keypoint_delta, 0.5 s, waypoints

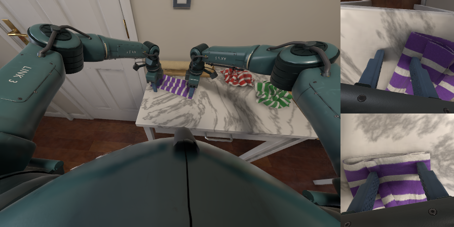R 120 441 474, 0 100 4, -24 4 -97, 58. L -79 446 508, 3 100 5, 24 -5 97, 40. Base. Head 6 54. Camera 1300, 0 81 58, 100 0 0

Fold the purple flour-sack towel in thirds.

R502502508504499514496500486 L495502483499500495501500504 B500500500 E500500
